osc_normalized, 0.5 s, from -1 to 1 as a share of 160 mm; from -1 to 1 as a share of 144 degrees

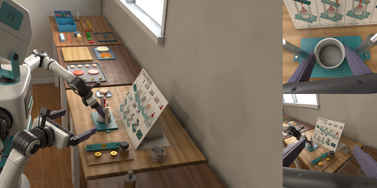R 347 -248 1255, 56 80 -23, 77 -60 -21, 128. L 482 373 907, 55 13 -83, 24 -97 0, 72. Base. Camera 368 -1322 1926, 16 87 -46, 99 -15 6

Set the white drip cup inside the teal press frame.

[0.000, 0.000, 0.000, 0.000, 0.000, 0.000, -1.00, 0.008, 0.005, -0.012, 0.000, 0.000, 0.000, -0.37, 0.000, 0.000, 0.000]
